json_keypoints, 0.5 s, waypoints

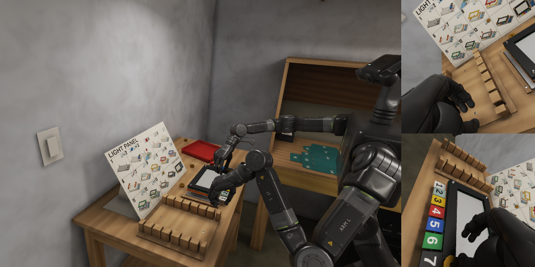R 548 21 59, 2 6 -100, 29 96 6, 26, tips 14 29 123, 24 70 125, 7 70 126, -10 41 66, -21 39 59. L 434 321 123, 0 0 -100, -97 -24 0, 18, tips 15 -30 125, 21 -63 125, 4 -64 126, -13 -64 121, -27 -65 109. Base. Camera 217 967 656, 41 -83 -37, -88 -47 6
{"right": {"points": [546.1, 13.8, 178.6, 541.8, -0.6, 57.4, 554.9, 42.9, 60.3], "thumb": [13.8, 29.2, 123.1], "index": [24.0, 69.6, 125.2], "middle": [6.5, 69.9, 125.6], "ring": [-9.8, 40.6, 66.0], "little": [-21.2, 39.3, 59.4]}, "left": {"points": [433.8, 321.5, 243.2, 415.2, 316.9, 123.2, 452.1, 326.0, 123.1], "thumb": [15.5, -30.5, 124.6], "index": [21.2, -63.1, 125.3], "middle": [3.5, -63.8, 125.7], "ring": [-12.7, -64.2, 121.3], "little": [-27.3, -65.4, 109.3]}, "base": [0.0, 0.0, 0.000]}

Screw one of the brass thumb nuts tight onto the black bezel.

{"right": {"points": [528.5, -9.0, 178.0, 524.7, -33.0, 57.7, 533.6, 17.7, 58.3], "thumb": [14.7, 23.7, 124.4], "index": [24.0, 69.7, 125.2], "middle": [6.5, 70.0, 125.4], "ring": [-9.9, 40.6, 66.1], "little": [-20.9, 38.9, 59.1]}, "left": {"points": [432.9, 321.4, 243.7, 414.3, 316.8, 123.7, 451.4, 325.9, 123.7], "thumb": [15.5, -30.6, 124.6], "middle": [3.5, -63.2, 125.7], "little": [-27.2, -65.0, 109.2]}, "base": [0.0, -0.1, 0.000]}
